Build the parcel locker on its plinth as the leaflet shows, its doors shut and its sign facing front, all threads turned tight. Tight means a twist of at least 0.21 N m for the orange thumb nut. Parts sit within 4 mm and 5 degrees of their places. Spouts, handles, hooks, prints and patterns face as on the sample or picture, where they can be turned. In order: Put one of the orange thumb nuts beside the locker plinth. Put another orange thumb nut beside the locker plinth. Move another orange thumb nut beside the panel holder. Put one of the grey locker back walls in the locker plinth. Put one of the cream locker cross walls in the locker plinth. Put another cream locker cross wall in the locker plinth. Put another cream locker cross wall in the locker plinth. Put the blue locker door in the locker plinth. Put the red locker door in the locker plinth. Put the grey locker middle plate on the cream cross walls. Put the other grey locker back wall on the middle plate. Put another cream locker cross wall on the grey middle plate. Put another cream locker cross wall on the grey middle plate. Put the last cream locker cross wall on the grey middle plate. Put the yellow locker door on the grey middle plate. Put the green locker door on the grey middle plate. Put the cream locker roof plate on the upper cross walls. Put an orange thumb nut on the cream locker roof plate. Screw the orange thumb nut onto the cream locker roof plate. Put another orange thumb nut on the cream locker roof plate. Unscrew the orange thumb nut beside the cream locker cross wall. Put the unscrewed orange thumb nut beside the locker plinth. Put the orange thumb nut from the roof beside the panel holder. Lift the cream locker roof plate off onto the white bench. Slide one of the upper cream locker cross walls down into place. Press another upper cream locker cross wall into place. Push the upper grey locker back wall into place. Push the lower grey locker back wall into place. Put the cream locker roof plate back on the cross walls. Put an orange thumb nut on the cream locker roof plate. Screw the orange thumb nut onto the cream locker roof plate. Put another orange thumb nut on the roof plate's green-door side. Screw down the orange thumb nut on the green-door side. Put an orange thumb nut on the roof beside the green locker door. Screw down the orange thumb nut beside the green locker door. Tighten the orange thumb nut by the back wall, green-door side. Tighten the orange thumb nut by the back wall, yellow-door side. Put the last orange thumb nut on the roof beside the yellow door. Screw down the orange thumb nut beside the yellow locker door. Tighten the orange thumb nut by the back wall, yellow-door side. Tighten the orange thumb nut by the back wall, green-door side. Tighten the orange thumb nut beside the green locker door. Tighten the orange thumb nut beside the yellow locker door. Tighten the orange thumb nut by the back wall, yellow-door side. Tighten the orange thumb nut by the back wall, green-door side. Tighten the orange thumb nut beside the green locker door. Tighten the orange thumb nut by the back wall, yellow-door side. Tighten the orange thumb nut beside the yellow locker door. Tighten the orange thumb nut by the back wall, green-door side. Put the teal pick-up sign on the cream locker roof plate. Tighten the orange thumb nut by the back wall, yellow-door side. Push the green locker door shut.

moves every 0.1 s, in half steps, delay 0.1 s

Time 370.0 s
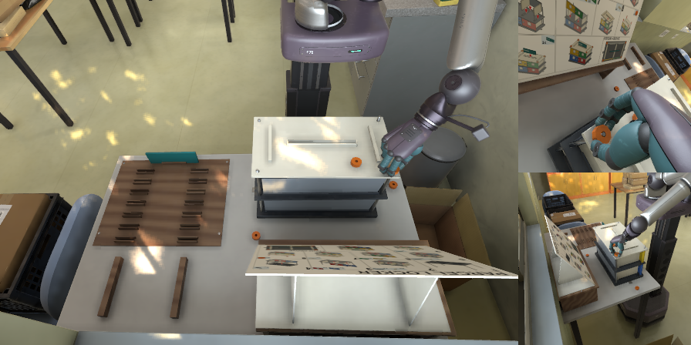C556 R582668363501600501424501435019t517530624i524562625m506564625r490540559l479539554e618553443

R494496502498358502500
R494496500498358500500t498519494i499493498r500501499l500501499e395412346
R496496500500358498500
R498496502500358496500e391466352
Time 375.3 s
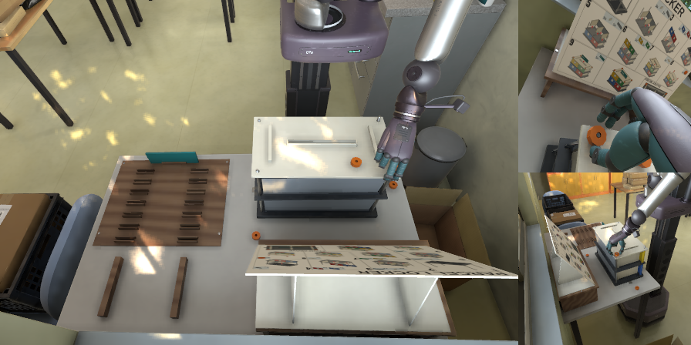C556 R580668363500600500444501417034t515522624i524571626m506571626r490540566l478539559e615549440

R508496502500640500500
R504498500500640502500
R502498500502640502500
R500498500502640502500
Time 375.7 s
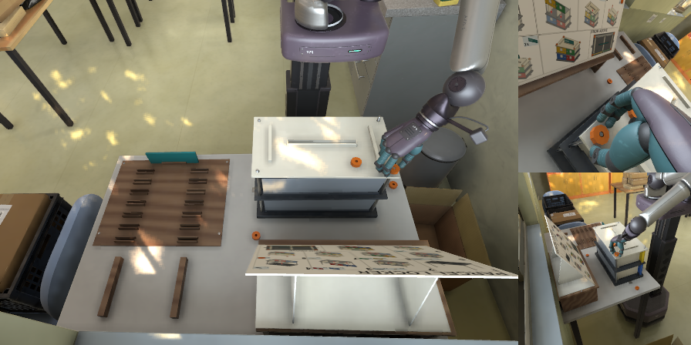C556 R581668364501600499401501485034t515522624i524571626m506571626r490540566l478539559e622565442

R500498498502640502500
R500498498502640502500
R500498498502640500500e464522381
R498496500502640500500
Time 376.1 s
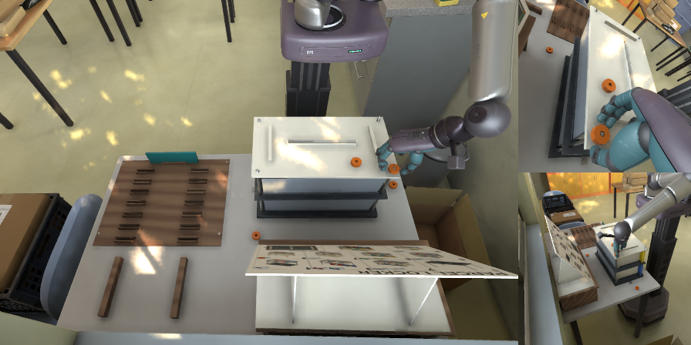C556 R582668363500600499422501562034t515522624i524571626m506571626r490540566l478539559e618570423

R498496500502632500500
R498496500502594500500
R498498500502550498500
Re494506488
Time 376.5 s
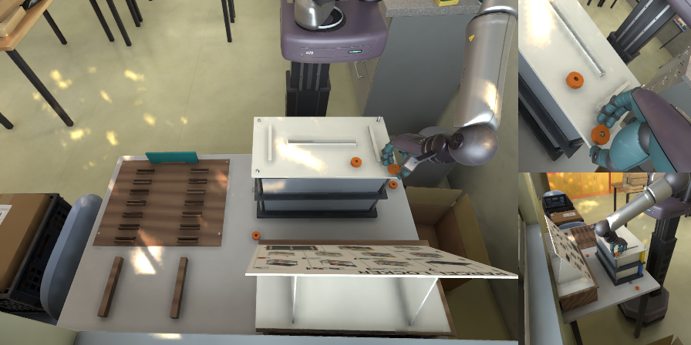C556 R581667363499600500471500596034t515522624i524571626m506571626r490540566l478539559e612570410

hold
R498498502500500500500
hold
Rt500505500i500494500m500494500
R498498500500496500500
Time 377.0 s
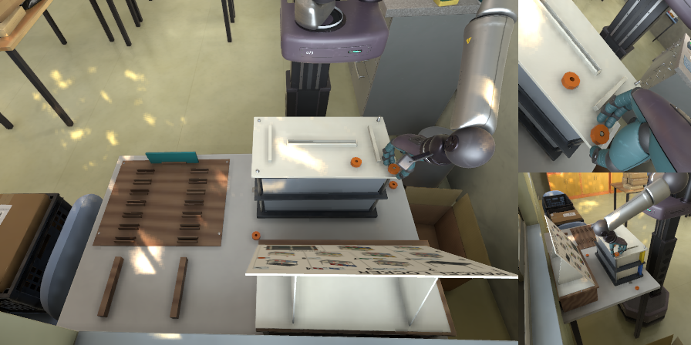C556 R582667363500600500473500596034t515522624i524571626m506571626r490540566l478539559e612571410

R498498502500492500500t500505500i500494500m500494500
R498500502500488500500t500504500i500494500m500494500
R498500502500464500500t500504500i500499500m500494500
R498500502498424500500t500503499i499497499m500498499
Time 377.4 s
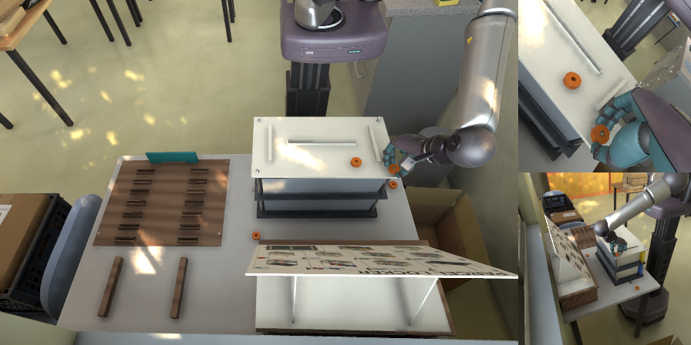C556 R582667363500600500468500595022t515527625i524565626m506564626r490540566l478539559e613571411

R498500502498388500500t501510497i499494498m500495497r500501498l501500499e541500585
R498498502500366500500t502517495i498490497m500492496r500500497l501500497
R498498500500360500500t502519494i498489497m500491496
R498498500500360500500t501519494i498489497m500491496r500500497e532482621
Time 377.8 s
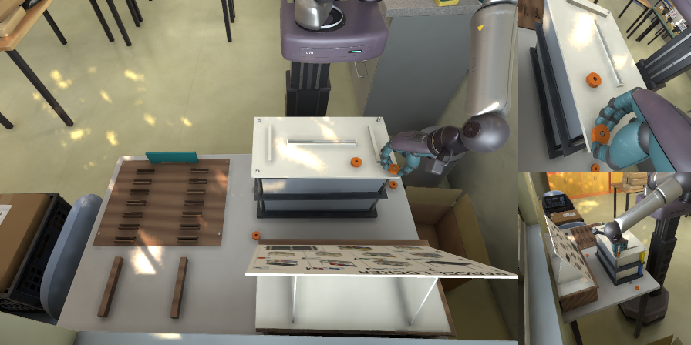C556 R582668363500600500419500558020t515529624i524564626m506563625r490540564l479539557e619570426

R498498500500360500500r500500497l501501498
R498496500498360502500l501501498
R498498500498358502500m500491497r500500497l500501498
R498498500498358502500
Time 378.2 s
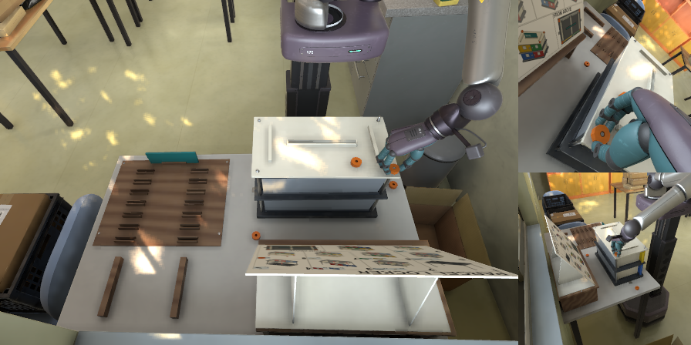C556 R582668363501600501400501491020t515529624i524564626m506563625r490540561l479540555e622566440

R498498500500358500500r500501497l500500498
R496498500500360500500
R496498500498360500500t501520494m500492497r500501498l500501498
R498498500498360500500e400404356
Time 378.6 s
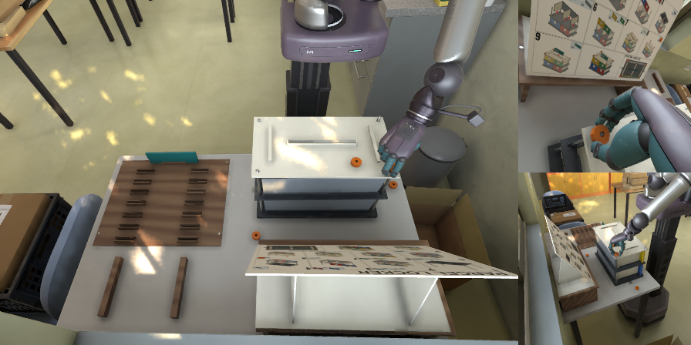C556 R581668363500600501447501415020t516528624i524564626m506562625r490541558l479540553e613545437

R500496500498358498500
R500498500500358496500t498520494m500494497r499501499l500501499e392458350
R500498500500360496500
R500498502500360496500
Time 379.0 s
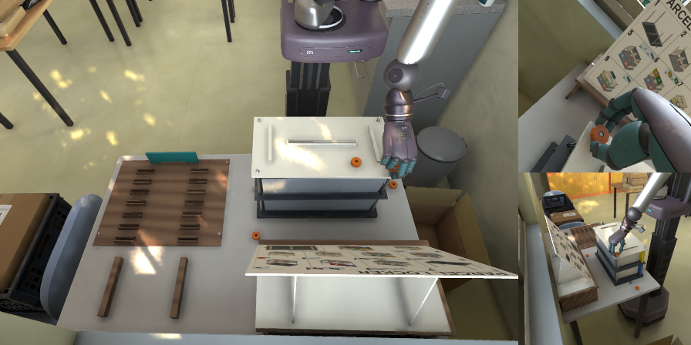C556 R581667363498600500527501404020t517528624i524564626m506562625r490542557l478542551e596536413

R500496500500360496500m500493497r500501499e420506401
R498496500502360496500
R496498500502358498500e461530437
R496498500502358500500
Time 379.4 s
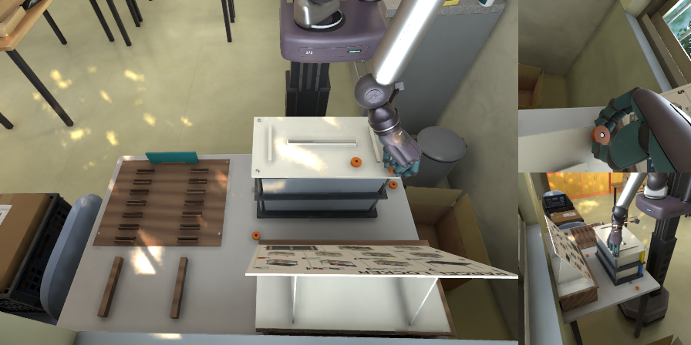C556 R582667363500600500588500453020t514528624i524563625m506562625r490542556l478542551e584538398

R496498500500358500500
R496498498500360500500e512550470
R496498498500360500500
R496498498502360500500
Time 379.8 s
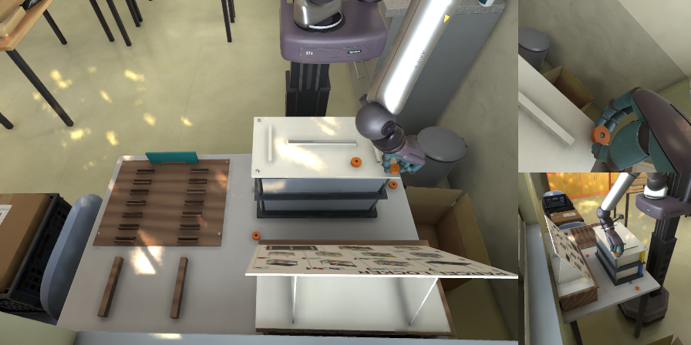C556 R582667364500600499594500533020t514528624i524563625m506562625r490543556l478542551e585545393

R496498498502358500500
R498498498500358500500
R498498498500358500500t502521493i499491497
R498498498498360500500
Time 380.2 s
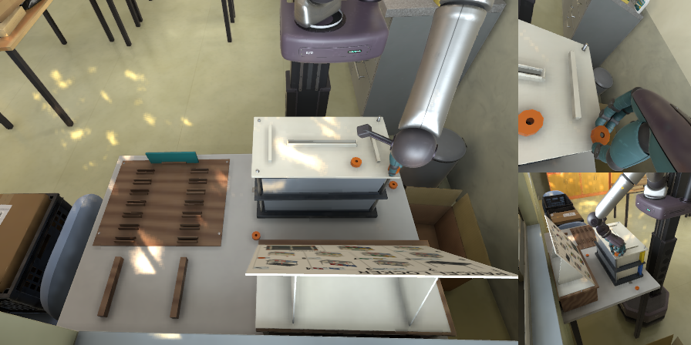C556 R581667364501600500540500592020t514528624i524563625m506562625r490543556l478542551e592552394

R498498498500360502500
R498498498498360502500e577526573
R500498498500382502500e577530577
R500498500500426502500
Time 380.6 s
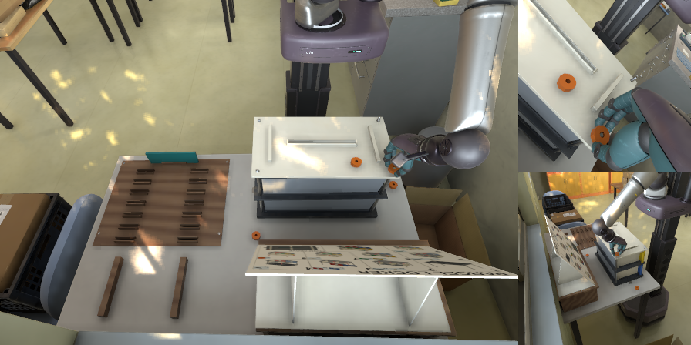C556 R581667364501600500471500596019t514528624i524563625m506562625r490543556l478542551e599554401

hold
R498498498498490500500
hold
hold
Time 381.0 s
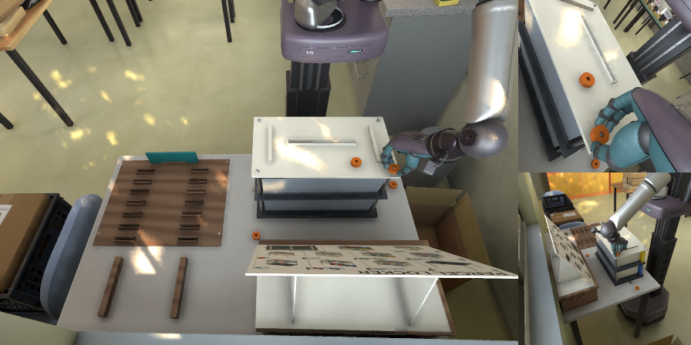C556 R582667364500600501441499581019t515528624i524563625m506562625r490543556l478542551e606557408

hold
R498494500
R498490500
R498488500e506504508
R498498502e500504498
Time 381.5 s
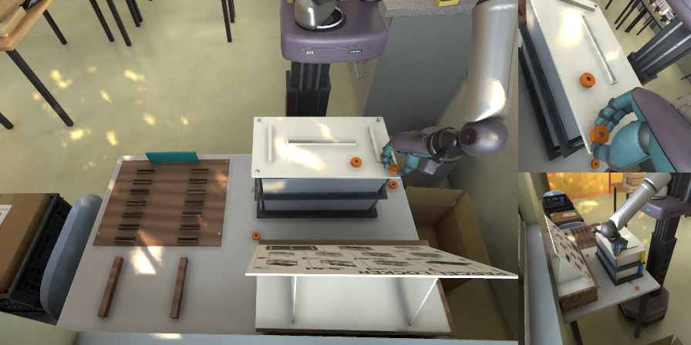C556 R582667364500600501441499581020t516528624i524563626m506562625r490543556l478542551e606557408

R498500500
hold
hold
hold
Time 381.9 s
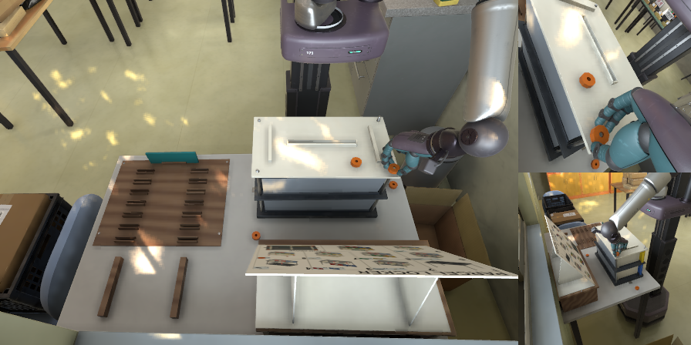C556 R582667364500600501441499581019t515528624i524563625m506562625r490543556l478542551e606557408

hold
R498498502500500500500
hold
Rt499520493m500494498
hold
Rt499515496i499493498m500496499
R498498500498502500500t500504499i500498499m500499499e504506502
R498498498496504500500t500499500i500502500m500501500e508512504
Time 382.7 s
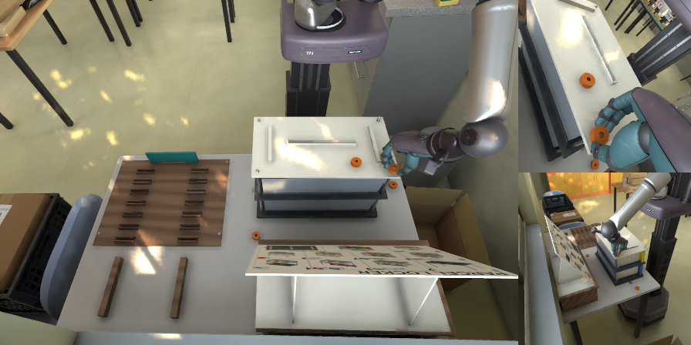C556 R581667364500600501441499581020t515527624i525563625m506562625r490543556l478542551e606557408

R500498498496508500500t500497500i500504500m500504500e510516504
R500500496496520500500t500496500i500507500m500507500r500500501
R500500496498556500500t500495500i499507500m500508500r500497503l500500503e488518472
R498500498498594500500t500498500i499504500r500498506l501498505
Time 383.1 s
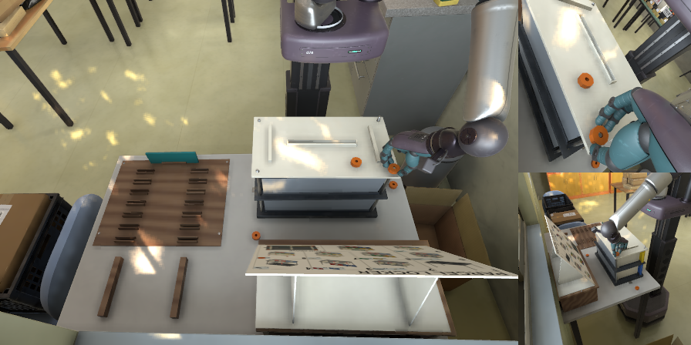C556 R582667364500600500444500583027t516524624i525567625m506565625r490543556l478542551e607558409

R496500498500622500500r500499504l501498506
R496500500500632498500r500500503l500499503e441482437
R498498502500634498500m501500500r500500502l500500502
R498498502500636498500t499501500r500500502l500500502
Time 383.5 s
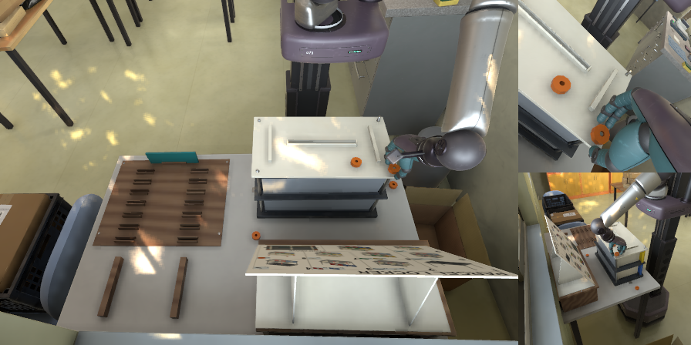C556 R582667363500600500511500599034t516522624i524571625m506571625r490540562l478540557e599557398

R498498502500636500500r500500502
R498498502500636500500r500500502
R498498500500634500500r500500502l500499501
R498498502498634498500r500500502
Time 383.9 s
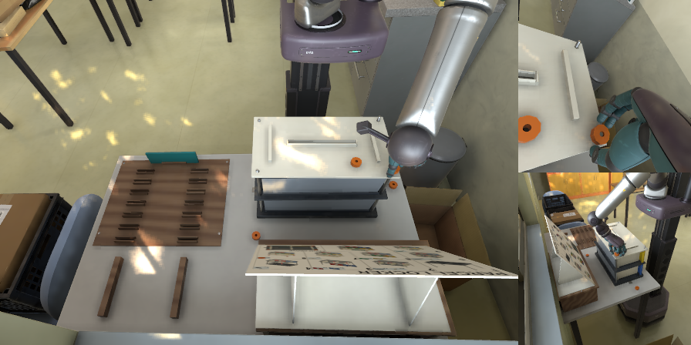C556 R582667363499600500579500562033t515523624i524571625m507571625r490540564l478540559e592551395

R498498502498634500500
R498498502498634500500e494454528
R496498502500634500500l501500500
R496498502498634500500e517464548
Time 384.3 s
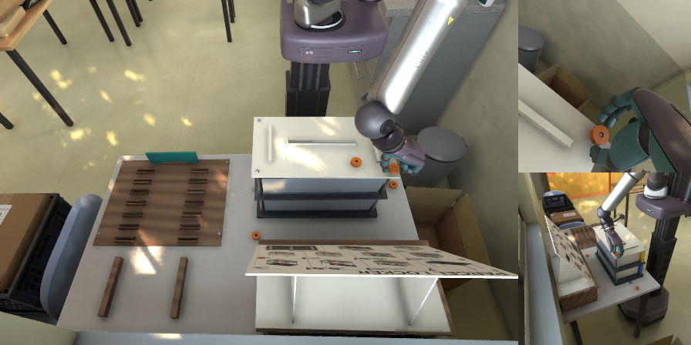C556 R582667363500600500599500488033t515523624i524571625m507571625r490540566l478539559e590543399

R496498502498634500500
R496498504498634500500e545476577
R498498504500634500500
R498500504500634500500e572498609
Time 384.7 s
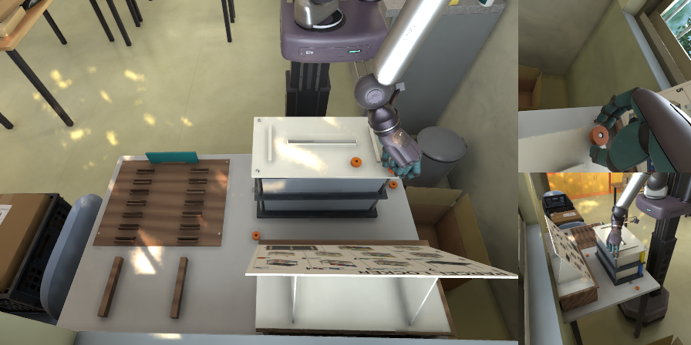C556 R582667363500600500562500421033t515523624i524571625m507571625r490540566l479539559e595538409

R498500502498634502500
R498500504498634502500
R502498504498634502500
R506498504500624500500
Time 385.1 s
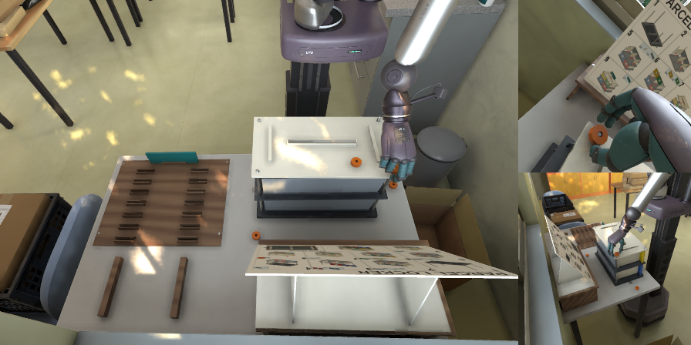C556 R580667363500600500488500401033t515523624i524571625m507571625r490540566l479539559e608541430

R510498504500584500500
R508498502498542500500
hold
hold
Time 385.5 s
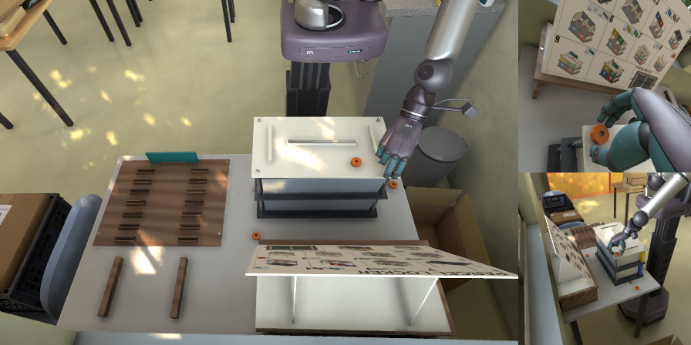C556 R581667364500600500444500417033t515523624i524571625m507571625r490540566l479539559e616549442

R500500500500500500500
hold
Rt500501500i500499500m500499500
R498498500500498500500t500505500i500495500m500495500
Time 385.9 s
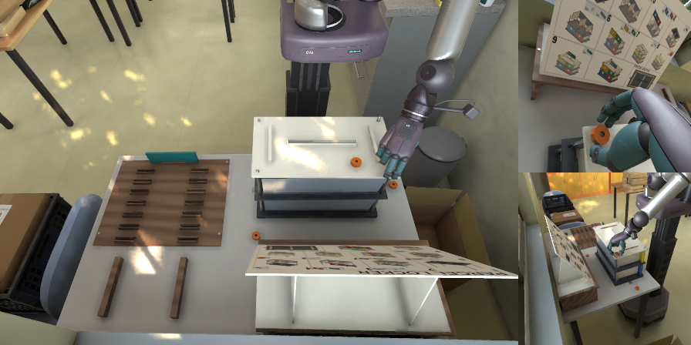C556 R582667363500600500444500417033t515523624i524571625m507571625r490540566l479539559e616549442

R498498500500496500500
R498498502500492500500t500505500i500495500m500495500
R498498502500488500500t501500500i500495500m500495500
R496500500500462500500t500499500i500495500m500495500
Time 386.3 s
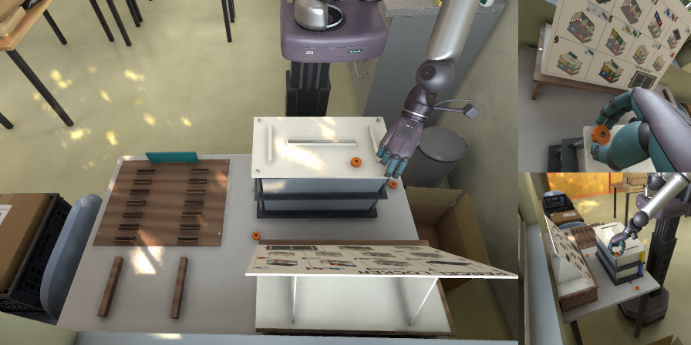C556 R582667363500600500446500416024t515527625i524565625m507566625r490540566l479539559e615548441

R496500500500424500500i500497500m499500500e451446421
R496500500500390500500t500510498i499498499m499498499r500500499
R500498502500372498500t501519495i499495498m499495497r500500497l500500497e414446367
R502498504500366498500t501524493i499492497m500491496
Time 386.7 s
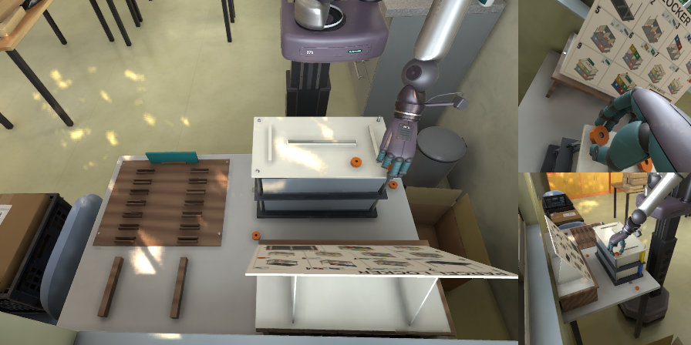C556 R581667363499600500487500401023t516526625i524563625m506563625r490540565l479539559e605539425

R502496504500364496500m500493497r500500497
R502496502502364496500i499490497r500500497l501501498e418496387
R502496502502364496500l501501498
R500498504502366498500t503521494r500500497l501501498
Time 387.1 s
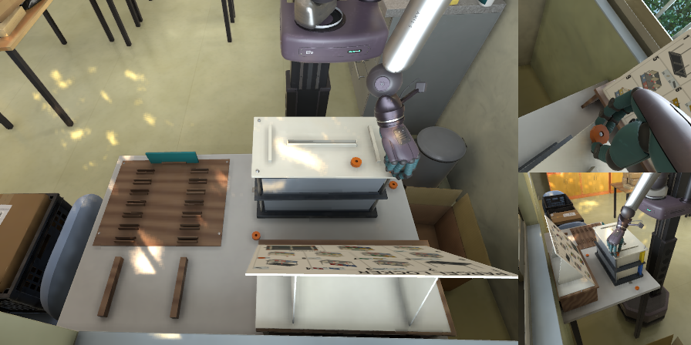C556 R582667363499600500560500420019t514528624i524563625m506561624r490540561l479540556e592538406

R498498504500366498500i498491497l500500498e463530435
R498498504500366498500r500501497l500500498
R496498504500364500500
R496498502502364500500t505521493r500501498l500501498e508548470
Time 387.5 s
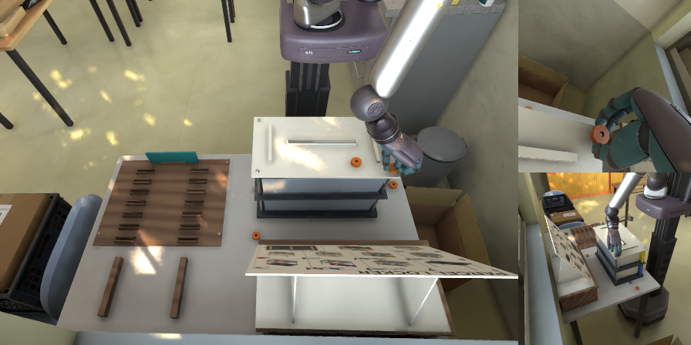C556 R582667363500600499599500485019t513528624i524563625m506561624r490541558l479540553e587543397

R496500502502364500500
R496500502502366500500
R496500502500366500500r499501499l500501499
R496498502500366500500
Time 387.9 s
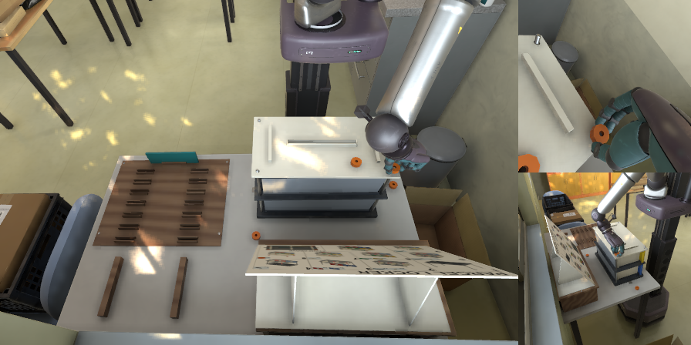C556 R582667363500600500585500552019t515529624i524564625m506561624r490541557l478541552e589549394

R496498502500366502500
R496498502500368502500
R496498502500368502500
R496498502500368500500
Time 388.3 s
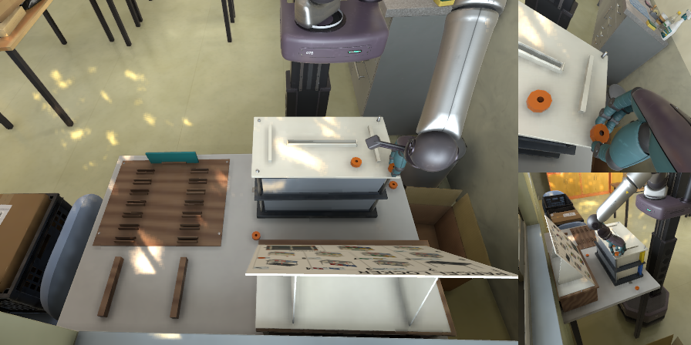C556 R582667363500600500514500599019t515529624i524564625m506562624r490542556l478542551e597555398

R496498502500368500500e561516565
R496498500500394502500t503517495r500501499
R498498500500436502500t503515496i498490497m500494498
Rt503514496i498491497
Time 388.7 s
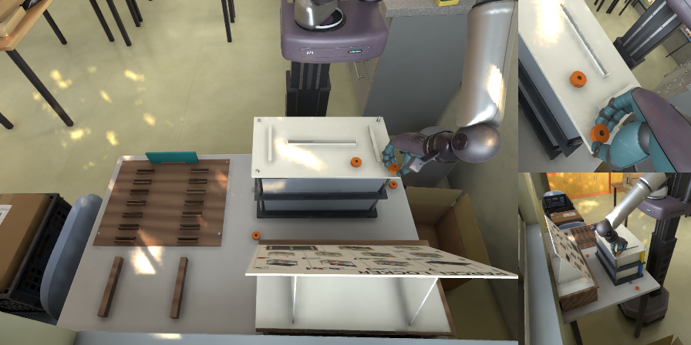C556 R582667363500600500447500585019t515529624i524564625m506562624r490542556l478542551e606557407

Rt503513497m500495499
Rt503515496m500494498
Rt504517495i499490497m500493497
Rt504519494i499489497m500492497
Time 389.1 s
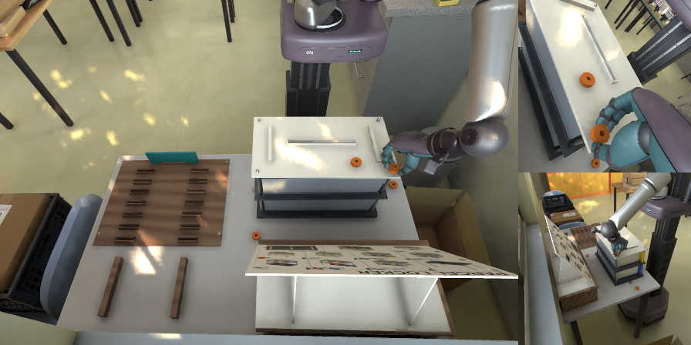C556 R582667363500600501441499581019t515529624i524564625m506562624r490543556l478542551e606557408

R496496500
R496492500
R496488500
R496486500
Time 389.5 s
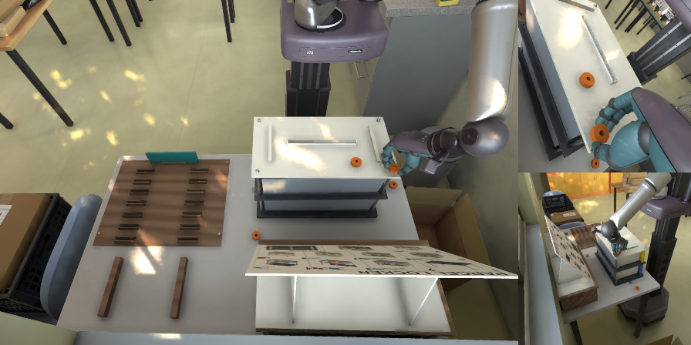C556 R582666363500600501441500581019t515529624i524564625m506562625r490543556l478542551e606557408

R496486500
R496486500
R498486500
R498486500e504498508
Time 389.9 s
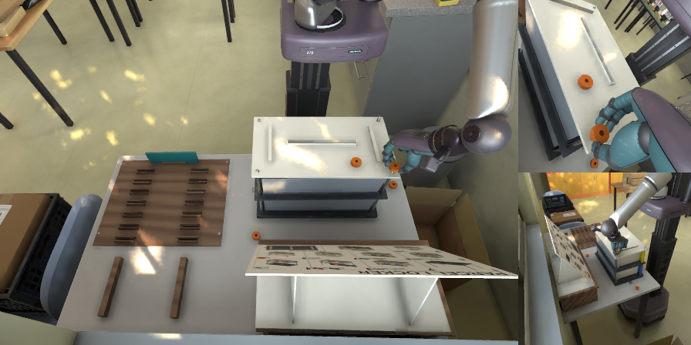C556 R582665363500600500441500581019t515529624i524564626m506562625r490543556l478542551e606555409

R498486500e508502510
R498488502e510504512
R500492504t502513497i498491498m500495498e508504510
Ri498491497
